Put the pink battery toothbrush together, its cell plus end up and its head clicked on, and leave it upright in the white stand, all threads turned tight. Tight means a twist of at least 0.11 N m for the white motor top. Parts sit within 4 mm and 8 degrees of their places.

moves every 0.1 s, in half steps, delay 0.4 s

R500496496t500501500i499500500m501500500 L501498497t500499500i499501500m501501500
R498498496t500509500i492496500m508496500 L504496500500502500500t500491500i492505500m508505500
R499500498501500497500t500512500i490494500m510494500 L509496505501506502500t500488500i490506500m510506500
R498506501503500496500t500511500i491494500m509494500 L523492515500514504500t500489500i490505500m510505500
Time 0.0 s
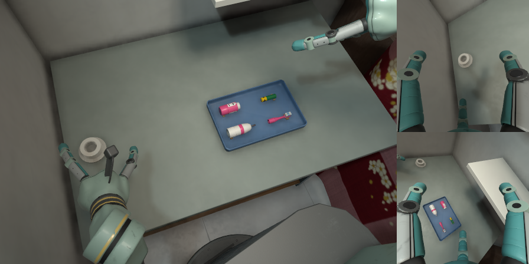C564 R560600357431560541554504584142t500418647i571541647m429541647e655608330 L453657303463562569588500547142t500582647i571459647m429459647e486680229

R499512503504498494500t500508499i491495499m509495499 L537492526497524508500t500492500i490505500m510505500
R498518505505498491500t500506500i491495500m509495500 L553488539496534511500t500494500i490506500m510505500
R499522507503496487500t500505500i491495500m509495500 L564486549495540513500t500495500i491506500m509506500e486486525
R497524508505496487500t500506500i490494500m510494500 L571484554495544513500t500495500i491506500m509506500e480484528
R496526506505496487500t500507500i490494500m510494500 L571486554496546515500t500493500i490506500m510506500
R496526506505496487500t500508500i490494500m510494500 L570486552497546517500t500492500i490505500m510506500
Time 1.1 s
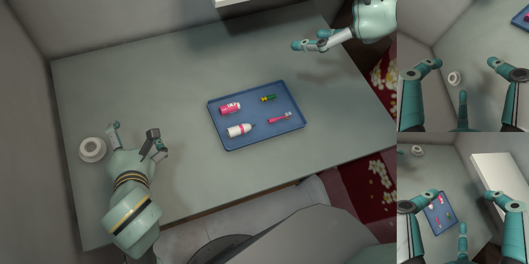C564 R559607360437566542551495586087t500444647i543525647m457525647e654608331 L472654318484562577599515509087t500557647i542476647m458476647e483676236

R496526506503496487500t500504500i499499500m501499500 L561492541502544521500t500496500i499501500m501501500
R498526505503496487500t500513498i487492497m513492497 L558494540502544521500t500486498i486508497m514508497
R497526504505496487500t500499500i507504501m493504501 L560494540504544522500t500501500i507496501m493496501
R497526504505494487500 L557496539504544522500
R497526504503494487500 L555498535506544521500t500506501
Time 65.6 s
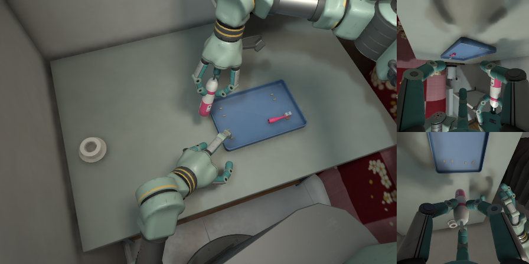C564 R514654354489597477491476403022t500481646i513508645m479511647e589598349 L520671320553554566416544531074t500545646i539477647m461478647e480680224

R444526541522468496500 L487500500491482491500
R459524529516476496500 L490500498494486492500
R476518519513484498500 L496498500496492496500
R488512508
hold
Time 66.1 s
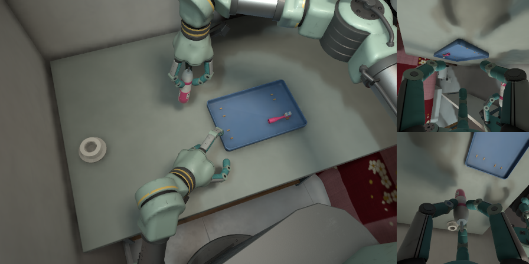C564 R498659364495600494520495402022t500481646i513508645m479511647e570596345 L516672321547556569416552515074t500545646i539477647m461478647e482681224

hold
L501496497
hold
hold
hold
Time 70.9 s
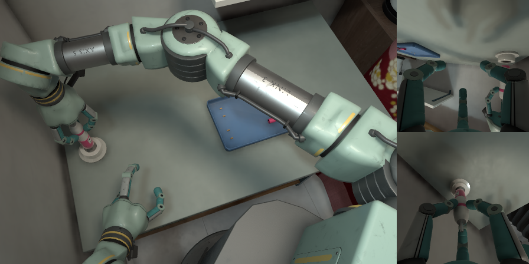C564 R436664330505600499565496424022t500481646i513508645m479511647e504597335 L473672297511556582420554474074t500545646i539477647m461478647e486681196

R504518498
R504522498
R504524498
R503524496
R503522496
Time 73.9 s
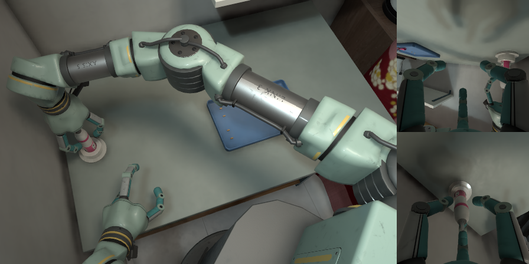C564 R436672329506600499564495424044t500470647i526515646m474515647e503602333 L473672297511556582420554474074t500545646i539477647m461478647e486681196

R518434500493484508500
R525454501487474513500
R532472502483466515500
R538482504482460518500
R542490504483458520500
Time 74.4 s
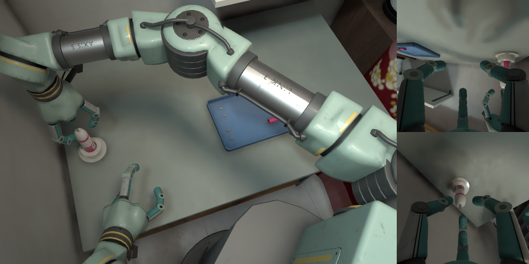C564 R437657329503600496569495428044t500470647i526515646m474515647e505593337 L473672297511556582420554474074t500545646i539477647m461478647e486681196

R546492504484458521500
R549496505487458522500
R554498505488458521500
R556500506491456522500
R561504506493456521500
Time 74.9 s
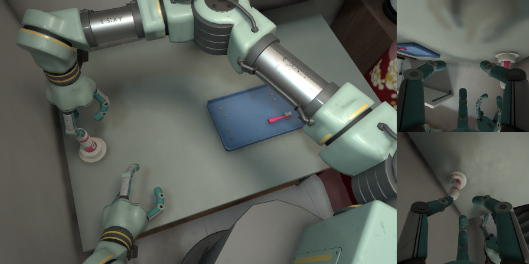C564 R445654330493598484587498451044t500470647i526515646m474515647e518594349 L473672297511556582420554474074t500545646i539477647m461478647e486681196

R565506506494456523500
R569508508495456522500
R573510508498456523500
R576510509500456522500
R579512510502456521500
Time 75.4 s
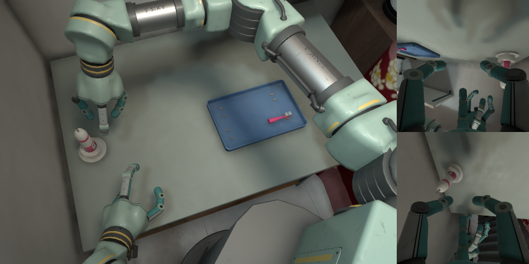C564 R455655332484596475597510477044t500470647i526515646m474515647e534598360 L473672297511556582420554474074t500545646i539477647m461478647e486681196

R581514511504456521500
R584518512506456521500
R587520513508456521500
R589520514510454520500
R591520513512454519500
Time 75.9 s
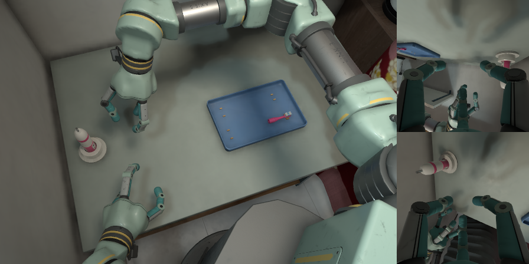C564 R471658334478592469596526508044t500470647i526515646m474515647e553602366 L473672298511556582420554474074t500545646i539477647m461478647e486681196

R592522515513454518500
R594524514515456517500
R595524516517456516500
R595524516518456513500
R595524516520456513500
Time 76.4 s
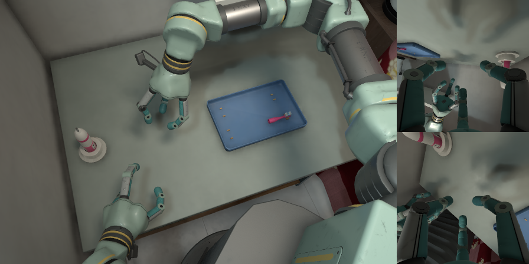C564 R491663338474591468582538543044t500470647i526515646m474515647e573603369 L473672298511556582420554474074t500545646i539477647m461478647e486681196

R593524516521456510500
R592524515522456509500
R592524515523456506500
R592524515523456506500
R590522516524456504500
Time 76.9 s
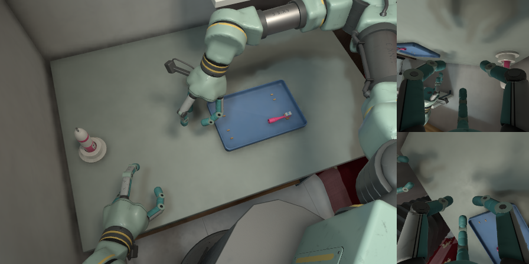C564 R510669342475593472559537571044t500470647i526515646m474515647e592603367 L473672298511556582420554474074t500545646i539477647m461478647e486681196

R590522516525456501500
R588522515527456500500
R586522516526458498500
R583520515525458497500
R581518516526458494500
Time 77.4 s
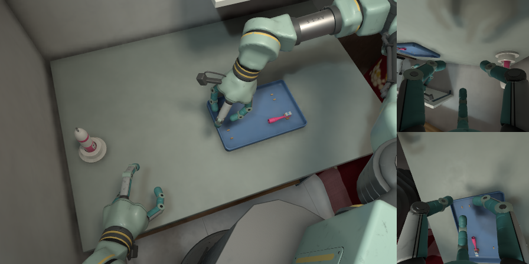C564 R529674346479596481532525591044t500470647i526515646m474515647e608600363 L473672298511556582420554474074t500545646i539477647m461478647e486681196

R579518515526458494500
R577516515527458491500
R574516515526458489500
R572514514525458488500
R566512512525462488500
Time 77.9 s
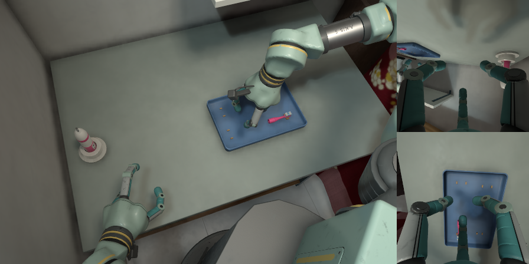C564 R545678349485599493506508599044t500470647i526515646m474515647e620597357 L473672298511556582420554474074t500545646i539477647m461478647e486681196

R561510510522466487500
R548508507519472488500
R536506505513478491500
R521502503509486496500
hold
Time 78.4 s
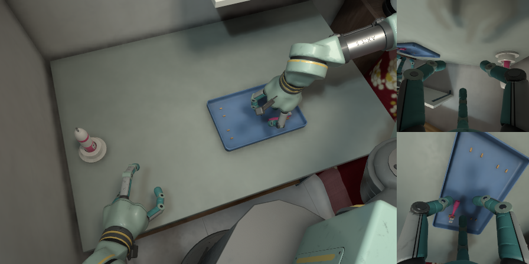C564 R561682353493599508475490596044t500470647i526515646m474515647e628594352 L473672298511556582420554474074t500545646i539477647m461478647e486681196

R504498498
hold
hold
hold
hold
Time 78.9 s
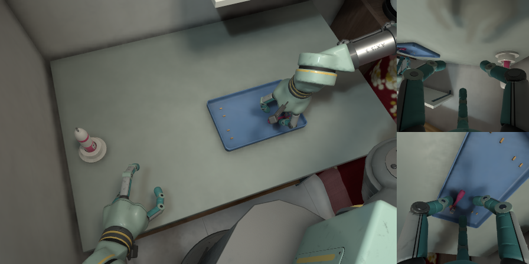C564 R565683354495599513467486593044t500470647i526515646m474515647e630593351 L473672298511556582420554474074t500545646i539477647m461478647e486681196

R498498496
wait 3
R501496497t500502500i496498501m504497500
Rm504498501
hold
Ri496498501m504498501
Ri496498500m504498500
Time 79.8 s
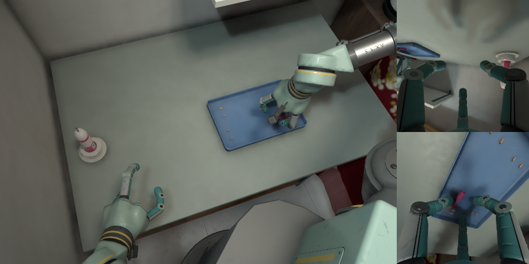C564 R564683354495599513467486593043t500470647i525515647m474515647e629593351 L473672298511556582420554474074t500545646i539477647m461478647e486681196

Ri496497500m505497500
Ri495497499m506497499
Ri495497499m506497499
Ri495497499m505497499
hold
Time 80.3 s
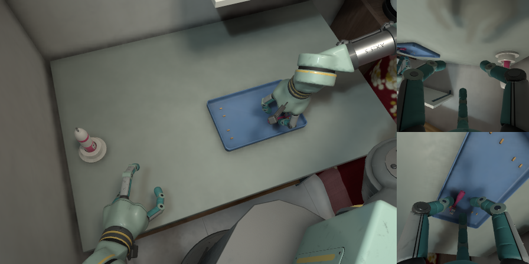C564 R564683354495599513467486593033t500472647i519511648m480511648e630593351 L473672298511556582420554474074t500545646i539477647m461478647e486681196

hold
hold
R498508501495500498500
R498518505488502495500
R496534511481502494500
R495542512479502493500
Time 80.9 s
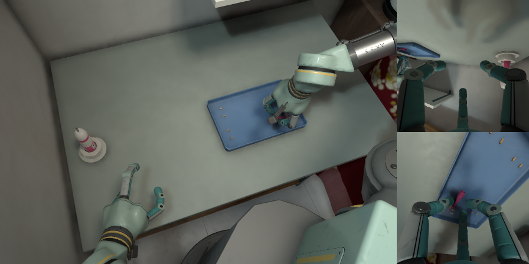C564 R564683354495599513467486593023t500472647i513508647m487508647e630593351 L473672298511556582420554474074t500545646i539477647m461478647e486681196

R497546508484500495500
R499542503
R501530497
R501518497500500500500
hold
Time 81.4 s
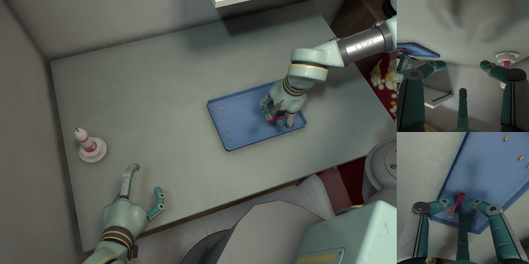C564 R564689356499600503467497594023t500472647i513508647m487508647e625596355 L473672298511556582420554474074t500545646i539477647m461478647e486681196

hold
Rm499500500
Rt500500499
R501500497500500500500
Rm498500500
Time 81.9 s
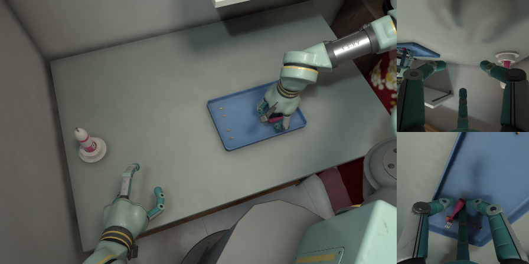C564 R564694356500600500467500594023t500472647i513507647m487508647e623597356 L473672297511556582420554474074t500545646i539477647m461478647e486681196

Rt500504500i496498500m504498500
hold
Ri496498500
Rt500504501i495498500m505497500
Rt500504501i496498500m505497500
Rt500505500i496497500m505497499
Rt500501500i499499500m506496499
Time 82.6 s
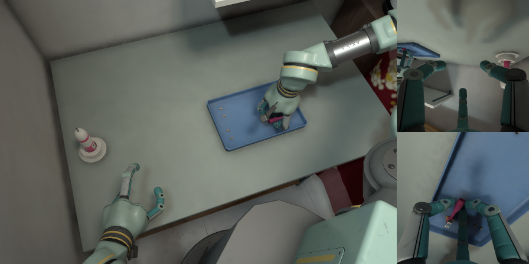C564 R564694356500600501467500594016t500476646i509505647m488507647e623597356 L473672298511556582420554474074t500545646i539477647m461478647e486681196

Ri500499499m507496499
Rt500509497i490493494m511494494
Rt500526487i471483476m528484477
Rt500538474i460476455m538477456
Rt500540470i459475448m541476448
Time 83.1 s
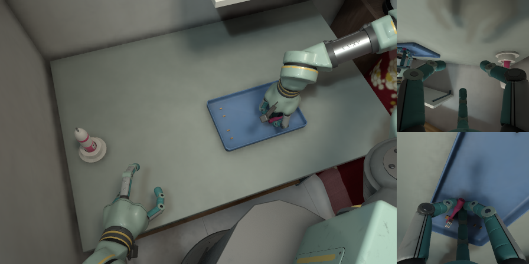C564 R564694356500600501467499594011t500478647i507505647m492505648e623597356 L473672298511556582420554474074t500545646i539477647m461478647e486681196

hold
R500498500m540477449
Rt500538472
hold
hold
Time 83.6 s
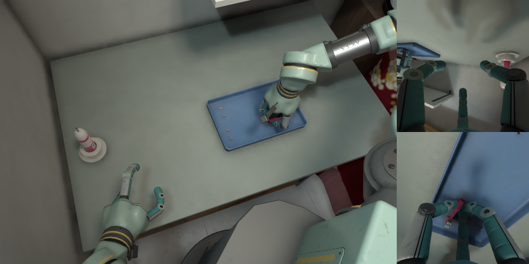C564 R564695356500600500467500594004t500482646i503504645m494504646e623597356 L473672298511556582420554474074t500545646i539477647m461478647e486681196

hold
R501494497
R501490497
R497482490499502498500
R490472480496506493500
R477464462494512487500
R462462445490518480500
R446462431488526475500
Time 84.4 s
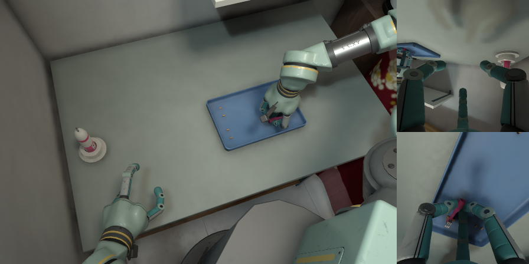C564 R564693356501600500468500595004t500482646i503504645m494504646e623597356 L473672298511556582420554474074t500545646i539477647m461478647e486681196

R434464426486532471500
R424466424485536470500e378536547
R418466429486538471500e370534540
R412466434487540473500e369526534
R406464442488542477500
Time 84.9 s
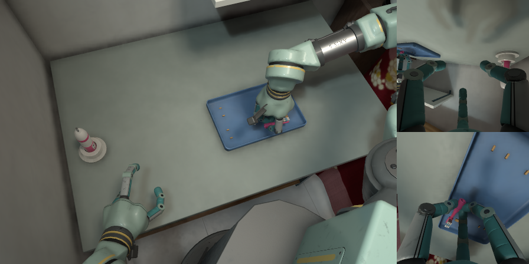C564 R556687345513599492481510598004t500482646i503504645m494504646e612602361 L473672298511556582420554474074t500545646i539477647m461478647e486681196

R404464447489544478500
R403466452489544478500
R403466457490546480500
R400468460488546481500
R400468465489546483500
